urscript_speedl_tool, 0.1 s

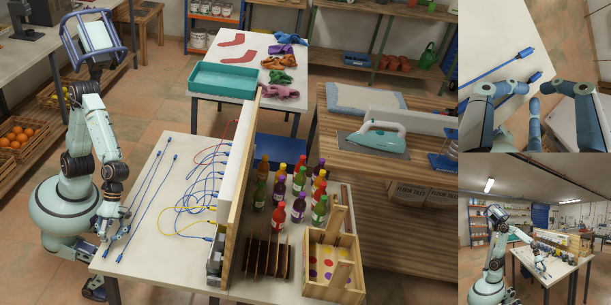R -354 1118 914, -7 83 -56, -91 -28 -31, 20, tips 0 -18 133, 16 9 133, -16 9 133. Base. Camera 1165, 5 60 80, 100 -8 0

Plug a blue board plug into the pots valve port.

speedl(in_tool([0.008, 0.000, 0.087, -0.06, 0.06, 0.09]), a=5)
rq_move(218)
set_thumb([0.000, 0.000, 0.000])
set_index([0.000, 0.000, 0.000])
set_middle([0.000, 0.000, 0.000])
set_base([0.000, 0.000, 0.00])
